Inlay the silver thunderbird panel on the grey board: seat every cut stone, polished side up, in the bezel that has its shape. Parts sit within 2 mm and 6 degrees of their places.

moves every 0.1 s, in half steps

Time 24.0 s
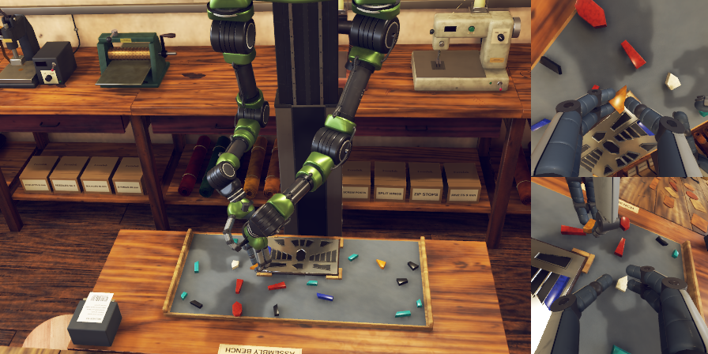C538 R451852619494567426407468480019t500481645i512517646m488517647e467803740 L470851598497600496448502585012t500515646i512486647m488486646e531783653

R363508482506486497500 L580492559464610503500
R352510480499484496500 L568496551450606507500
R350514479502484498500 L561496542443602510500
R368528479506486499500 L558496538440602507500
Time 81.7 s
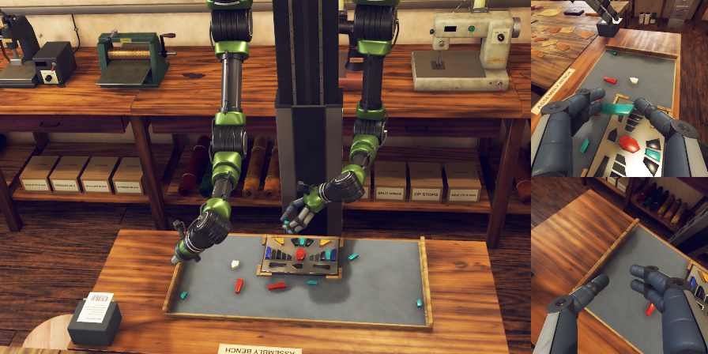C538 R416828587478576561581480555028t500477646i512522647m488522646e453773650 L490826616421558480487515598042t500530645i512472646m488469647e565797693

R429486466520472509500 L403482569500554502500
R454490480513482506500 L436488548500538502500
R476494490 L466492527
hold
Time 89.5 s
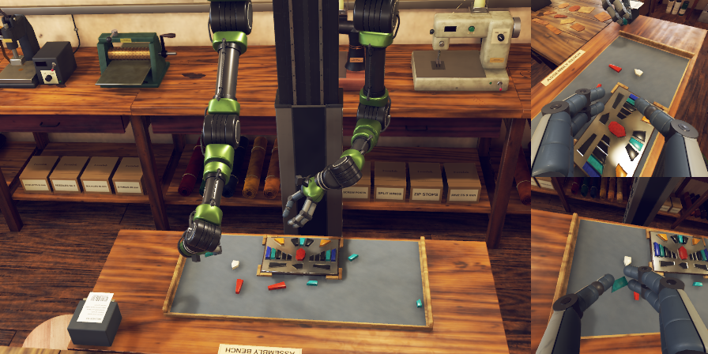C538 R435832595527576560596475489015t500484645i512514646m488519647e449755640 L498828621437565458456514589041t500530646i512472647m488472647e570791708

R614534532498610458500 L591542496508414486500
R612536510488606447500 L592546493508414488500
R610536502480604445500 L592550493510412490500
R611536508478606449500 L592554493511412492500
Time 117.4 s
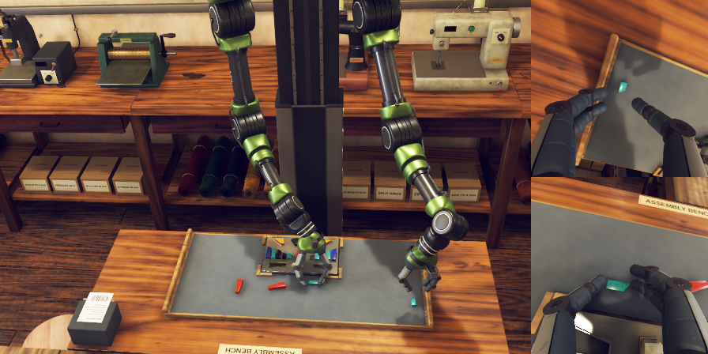C538 R510866589497570429402484488031t500474645i512522647m488523647e464790701 L586850565499600500401499487034t500526645i512475646m488475647e583773649

hold
Rt500501500
Rt500501499i500498499m500496499
Rt500503499i500497499m500495499
hold
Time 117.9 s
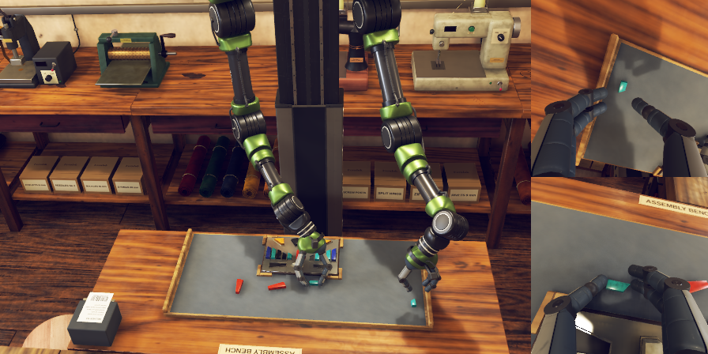C538 R510866589497570429402484488029t500475645i512519646m488522647e464790701 L586850565499600500401499487034t500526645i512475646m488475647e583773649

hold
R496482501500498502500
R498456498501490504500
R496426489499462506500
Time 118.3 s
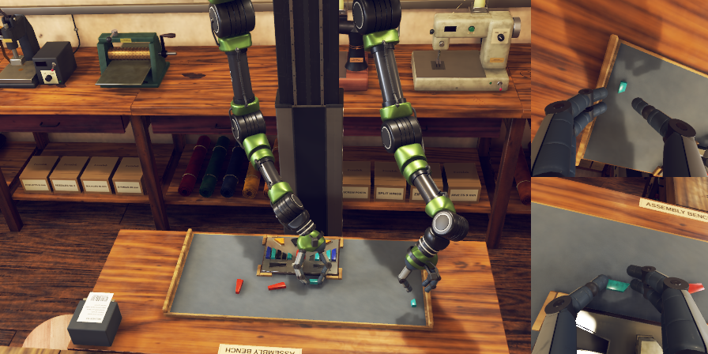C538 R510862589498571429403483485027t500476645i512518646m488522647e464790702 L586851565499600500401499487034t500526645i512475646m488475647e583773649

R494414487499430508500
R485430507502402510500
R476454527504386509500
R469476542503378506500
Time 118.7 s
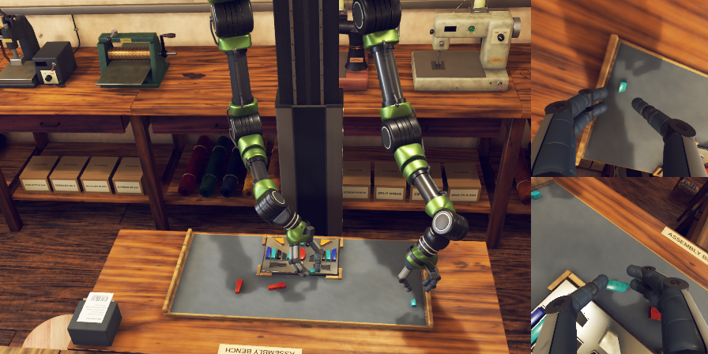C538 R509853590529572437424478439027t500476645i512518646m488522647e462790699 L586850565499600500401499487034t500526645i512475646m488475647e583773649

R466490545503376504500
R465496541500376500500
R468500536500374500500
R470500534500374502500
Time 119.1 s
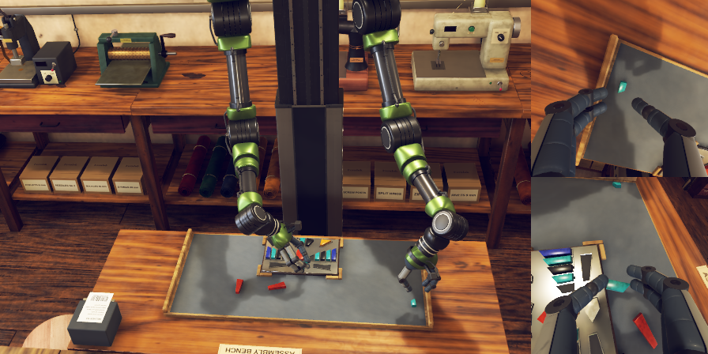C538 R504853597562573470481476405027t500476645i512518646m488522647e461786684 L586850565500600500401500487034t500526645i512475646m488475647e583773649

R472500534501374504500
R474498535499374506500
R476498535497374507500
R478496537494374509500
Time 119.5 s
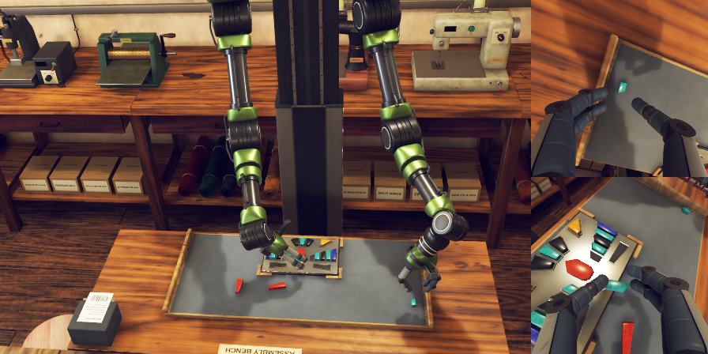C538 R500853602566574514547475415027t500476645i512518646m488522647e463776662 L586850565500600500401500487034t500526645i512475646m488475647e583773649

R480496536492374512500
R480498534490374512500
R481498530490374512500
R483500528494374511500
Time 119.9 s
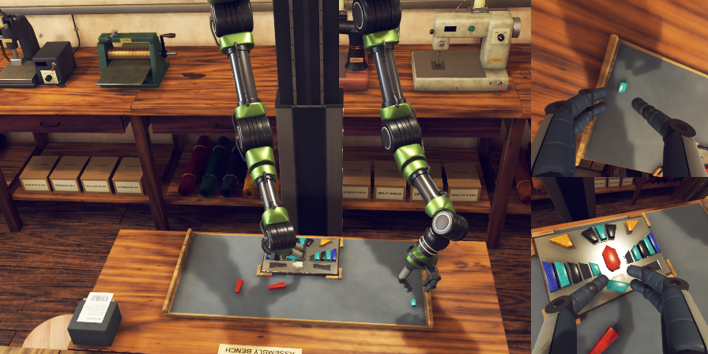C538 R497853608539579547591475467027t500476645i512518646m488522647e472767653 L586850565500600500401500487034t500526645i512475646m488475647e582773649

R483500528498374511500
R485502527502374510500
R486502525504376509500
R486502525506376511500
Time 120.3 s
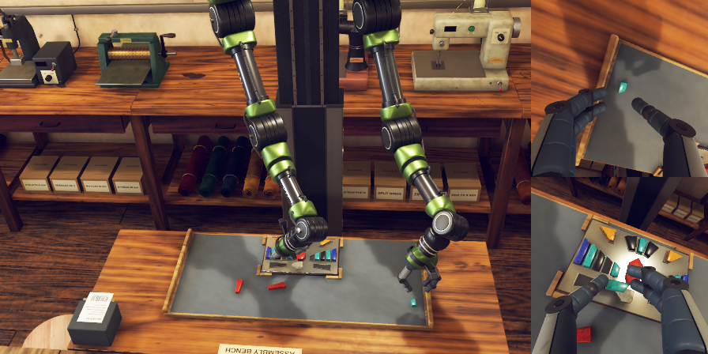C538 R494854612496580560592480533027t500476645i512518646m488522647e482768656 L586851565499600500401499487034t500526645i512475646m488475647e583773649

R486504525506376513500
R488504525507376515500
R488504525507376515500
R488506525504376513500
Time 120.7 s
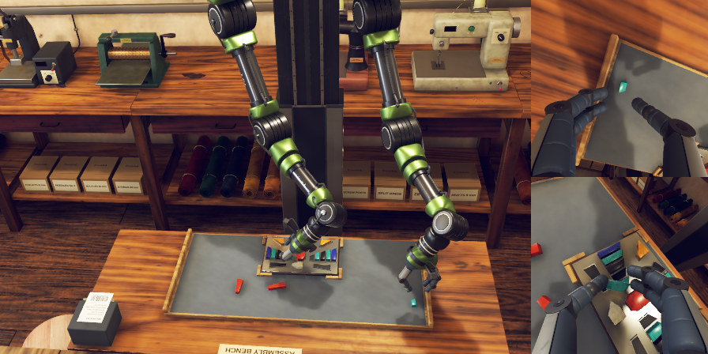C538 R491855615451575544551483585027t500476645i512518646m488522647e484777672 L586850565499600500401499487034t500526645i512475646m488475647e582773649

R487508527503380514500
R483512532502392512500
R484514533502408510500
R487512527501438506500
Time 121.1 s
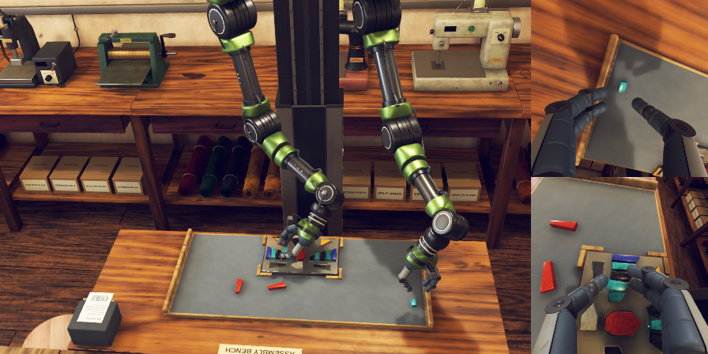C538 R489857619430571509496483598027t500476645i512518646m488522647e475788693 L586850565499600500401499487034t500526645i512475646m488475647e583773649

hold
hold
hold
hold
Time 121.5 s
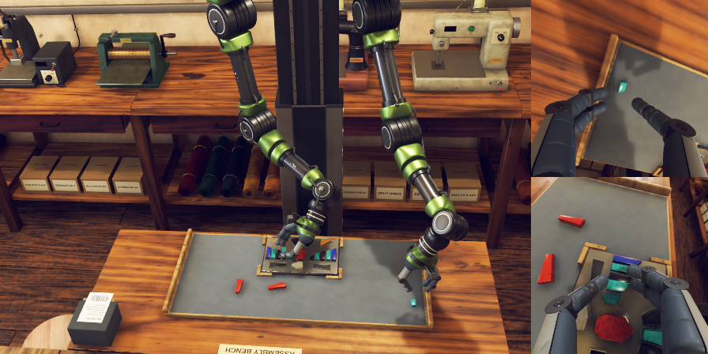C538 R488858620429571503487483598027t500476645i512518646m488522647e472789699 L586851565499600500401499487034t500526645i512475646m488475647e583773649

R498498502
R498502502
R498510502498502500500
R498520500
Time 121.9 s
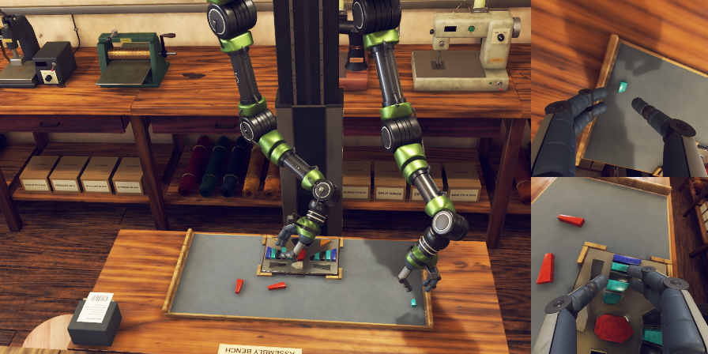C538 R488859620429571503488483598027t500476645i512518646m488522647e472789698 L586850565499600500401499487034t500526645i512475646m488475647e583773649

R498524500
R498524500t500501500m500498500
R498518502t500501500m500499500
Rt500498500i500502500m500501500
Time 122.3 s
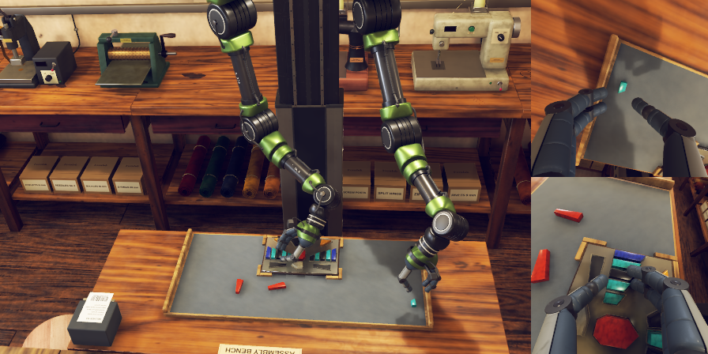C538 R488862620429570503488484598028t500475645i512518646m488523647e473789697 L586851565499600500401499487034t500526645i512475646m488475647e583773649

R498500502t500497500i500503500m500503500
R498494502t500496500i500504500m500503500
hold
Rt500499500i500504500m500503499
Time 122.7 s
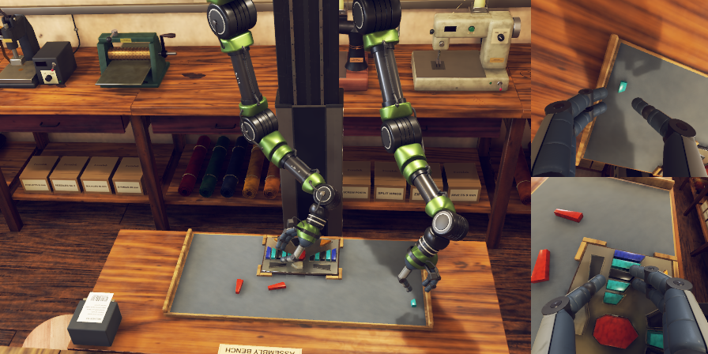C538 R488862620429571503488484598035t500472645i512522646m488525647e473789697 L586850565499600500401499487034t500526645i512475646m488475647e583773649

Rt500501500i500504500m500502499
Rt500501500i500504501
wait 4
R497498505
hold
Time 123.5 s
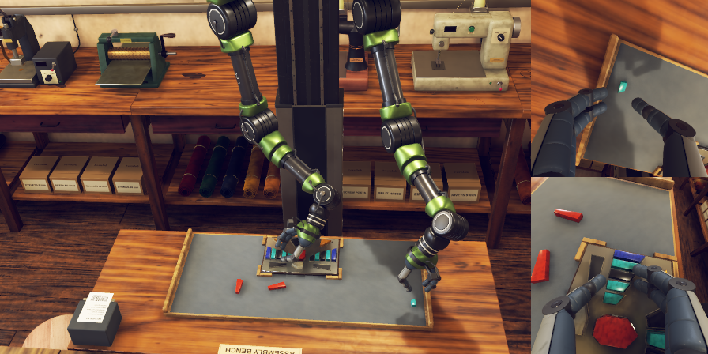C538 R488862620429571503488484598037t500473645i512526647m488527646e473789697 L586850565499600500401499487034t500526645i512475646m488475647e583773649

hold
hold
R498480502
R493464497
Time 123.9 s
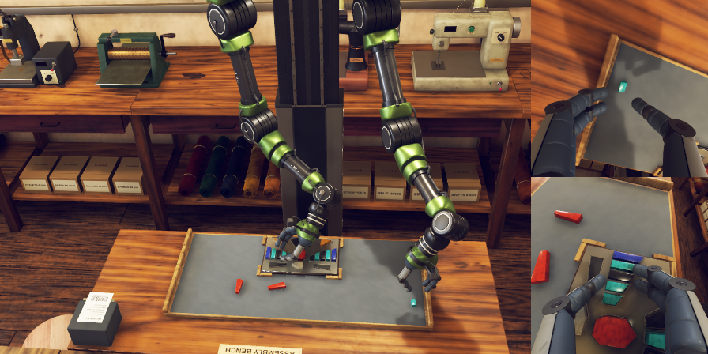C538 R488860620429571503488484598037t500473645i512526647m488527646e473789698 L586850565499600500401499487034t500526645i512475646m488475647e583773649

R472456481499504492500
R446462459497510486500t500495500i500505500m500504500
R417472438496516478500t500488500i500512500m500511500
R402484422495518474500
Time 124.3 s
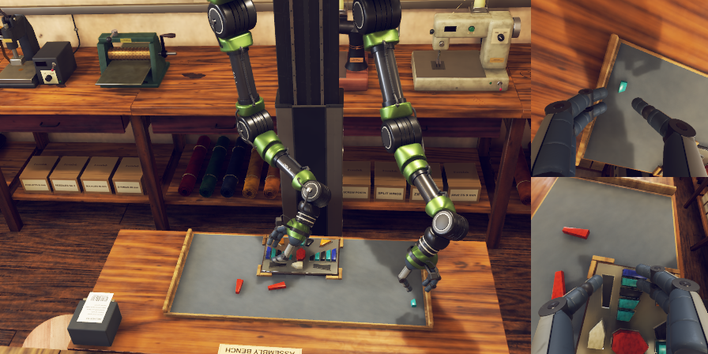C538 R480855613435576506492485599051t500465645i512533647m488533646e469789698 L586850565499600500401499487034t500526645i512475646m488475647e583773649

R393490418493520473500
R391494414493520471500
R391498416491520471500
R394504420491520473500
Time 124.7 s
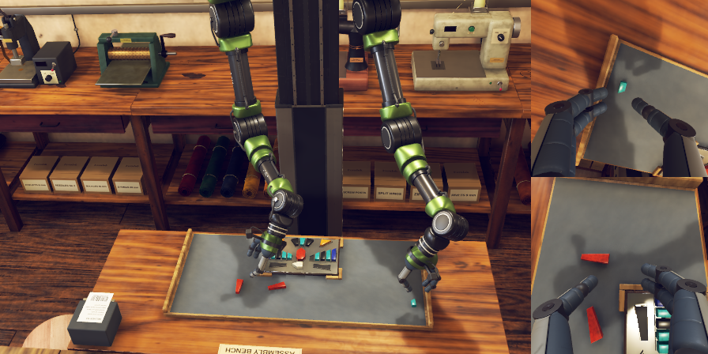C538 R463855599450586510502489599060t500461645i512538647m488538646e466789693 L586850565499600500401499487034t500526645i512475646m488475647e583773649

R409518433490516479500
R429526448491512483500
R456524469
R477514486497504494500
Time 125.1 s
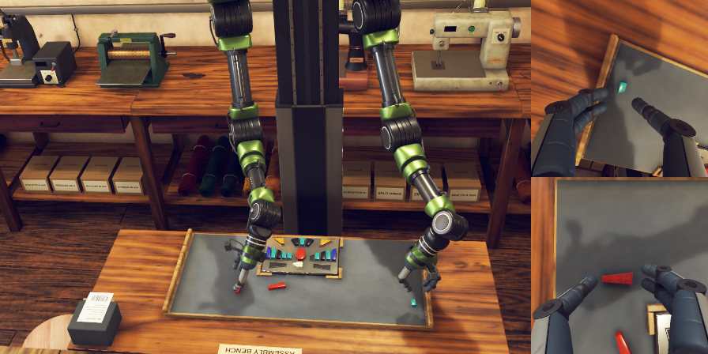C538 R452859591458590510508493599060t500461645i512538647m488538646e463787687 L586850565500600500401500487034t500526645i512475646m488475647e583773649

hold
hold
hold
R500510502
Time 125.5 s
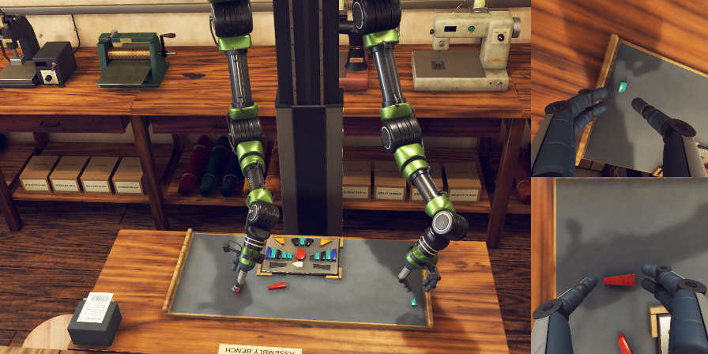C538 R451859590459591510508493599060t500461645i512538647m488538646e463787686 L586850565499600500401499487034t500526645i512475646m488475647e583773649

R502522502
R502534502500502500500
R500536502t500504500i500496500m500496500
R498530502t500505500i500495500m500495500
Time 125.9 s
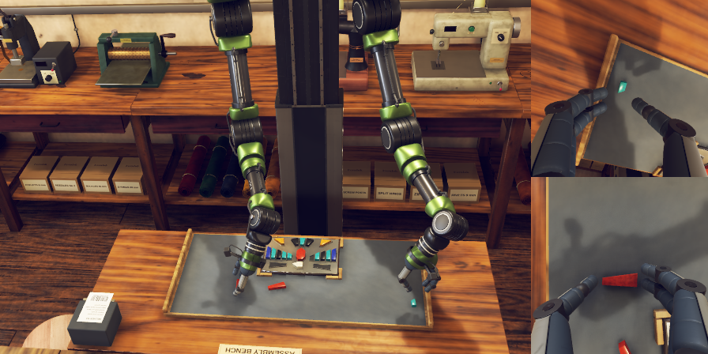C538 R452864590459590510509493599057t500462645i512537647m488536646e463786684 L586850565499600500401500487034t500526645i512475646m488475647e583773649

R498520502t500505500i500495500
Rt500505500i500495500m500495500
Ri500497500m500497500
R499504504
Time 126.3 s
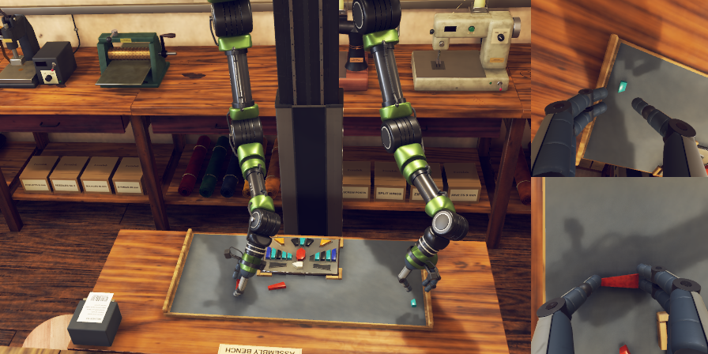C538 R452866590459591510509493599050t500466645i512532647m488534646e464786683 L586850565499600500401499487034t500526645i512475646m488475647e583773649

Rt500504500i500498500m500496500
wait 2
R499480504 L498494502495492497500
R500454502502508500500 L498490502491484496500
R506424491500536498500t500504499i500499499m500495499 L497486505484476491500
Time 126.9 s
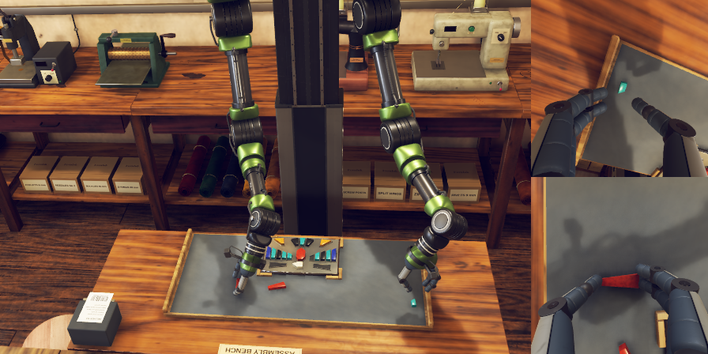C538 R452864590459590511510493599048t500467646i512530647m488534647e463786684 L586850565501600498401500484034t500526645i512475646m488475647e582775651

R512412488499568496500 L497482507479468488500
R519428505499594494500m500494499 L497478507474460482500
R522456531501610492500i500499500m500495499 L497476505472452479500
R524480544500618490500 L495474505469446475500
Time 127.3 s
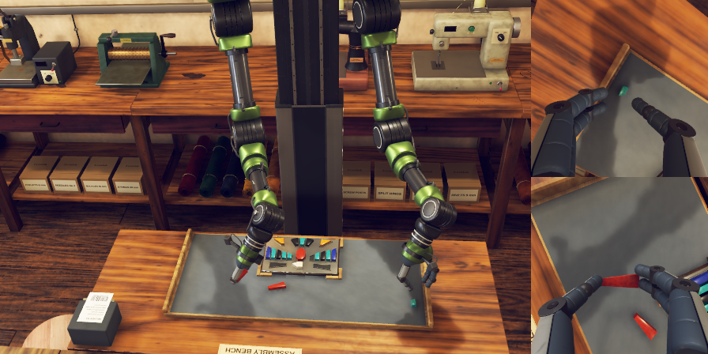C538 R455852591470592526551492586046t500468645i512529646m488534647e465783675 L586847565511599487407505463034t500526645i512475646m488475647e577782663

R524488544496622491500 L495474505468442471500
R523486536494624489500 L495474505470440467500
R522480529492624489500 L494476503473440464500
R522474522489622486500 L492478501475440462500
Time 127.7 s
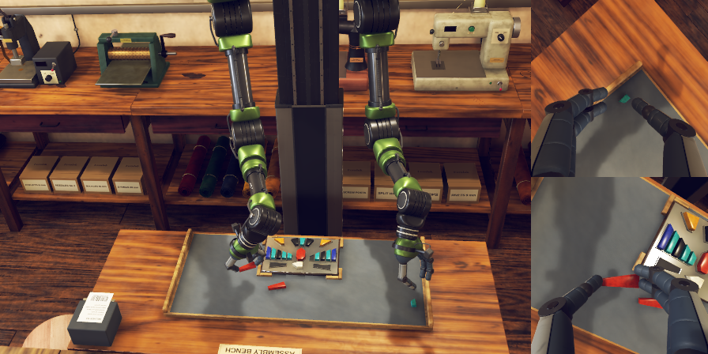C538 R460850597499594534593489534046t500468645i512528646m488534647e465780669 L586844566533592479426512434034t500526645i512475646m488475647e571787675

R522472518489622484500 L492482499479442461500
R523470512485620476500 L492484499483444460500
R524470508480618471500 L494486499485448462500
R525470502475614466500 L496488499488454466500
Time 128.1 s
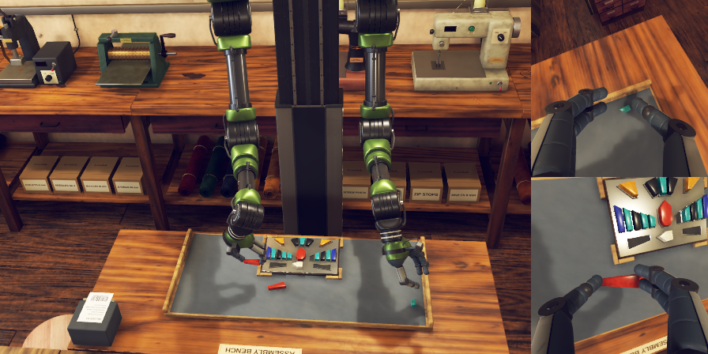C538 R464846599528594516593477470046t500468645i512528646m488534647e461781671 L586841565558580486454518413034t500526645i512475646m488475647e567787675

R526472499473614464500 L496492501493462471500
R529474503475614464500 L498492500494474481500
R530476511483616462500 L498496502498486488500
R531478523495616464500 L500496502
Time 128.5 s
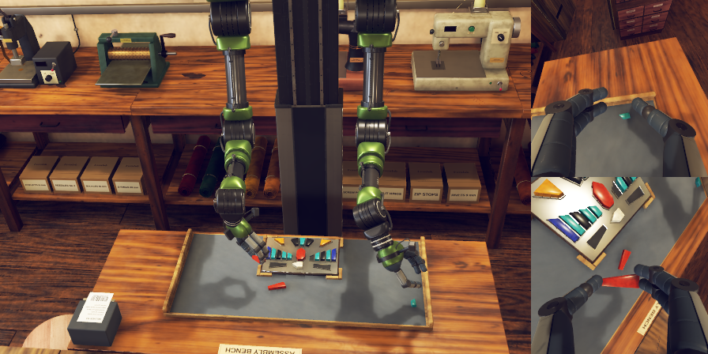C538 R469842598545587478552455427046t500468645i512528646m488534647e457786684 L585840565570572494472519406034t500526645i512475646m488475647e564785671

R530480531508616464500
R529484537521616468500
R528488542531616470500
R528492540538616475500
